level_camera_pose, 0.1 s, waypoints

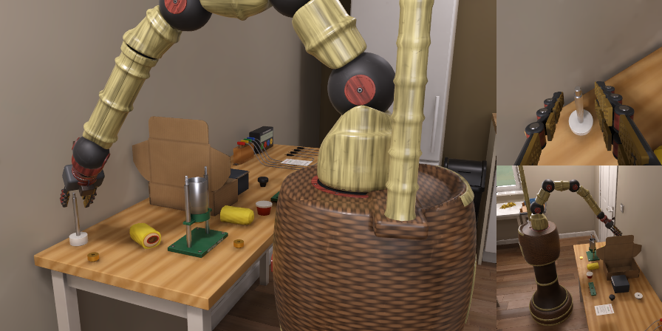R -489 436 1243, -43 65 63, 83 1 55, 44. Base. Camera 1432, 0 26 96, 100 1 0
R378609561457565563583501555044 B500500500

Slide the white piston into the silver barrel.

R378609561457565563583501556008
